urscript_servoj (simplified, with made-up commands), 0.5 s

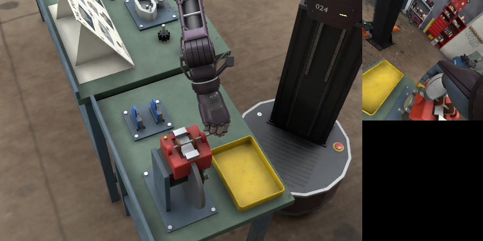R joints 104 38 -110 77 115 -46 -21, 606 -119 1029, 1 0 -100, 62 78 0, 1, tips 11 30 103, 13 50 106, 5 37 55, -8 34 49, -18 33 44. Torso joints 678. Base. Camera 1209 115 1952, -51 -29 -81, -48 88 0
servoj([1.8073, 0.6585, -1.9149, 1.3428, 2.0090, -0.8039, -0.3666])
rq_move(252)
set_thumb([0.011, 0.030, 0.103])
set_index([0.013, 0.050, 0.106])
set_middle([0.005, 0.037, 0.055])
set_ring([-0.008, 0.034, 0.049])
set_little([-0.018, 0.033, 0.044])
set_torso([0.678])
set_base([0.000, 0.000, 0.0000])

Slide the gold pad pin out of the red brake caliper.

servoj([1.8630, 0.6819, -1.9635, 1.5382, 1.9105, -0.7391, -0.1748])
rq_move(255)
set_thumb([0.018, 0.064, 0.082])
set_index([0.023, 0.009, 0.076])
set_middle([0.005, 0.038, 0.053])
set_ring([-0.008, 0.034, 0.048])
set_little([-0.018, 0.034, 0.044])
set_base([0.000, 0.000, 0.0005])
